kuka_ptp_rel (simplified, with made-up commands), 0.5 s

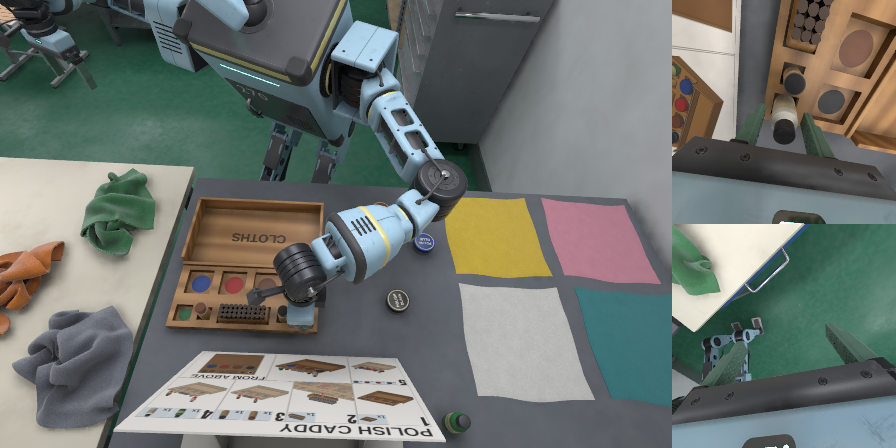R joints -56 83 110 124 104 -110 30, 323 -468 204, 0 0 -100, 0 -100 0, 110. L joints 112 55 -82 89 85 -91 -31, 559 359 57, 0 0 -100, -91 -42 0, 50. Torso joints 360. Base. Camera 752 496 770, -50 -21 -84, -45 89 4

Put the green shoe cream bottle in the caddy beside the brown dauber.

R: PTP_REL {A1 0.00, A2 -0.06, A3 -0.01, A4 0.01, A5 0.00, A6 0.02, A7 -0.05}
L: PTP_REL {A1 2.46, A2 0.08, A3 1.64, A4 0.52, A5 1.37, A6 -3.69, A7 0.37}
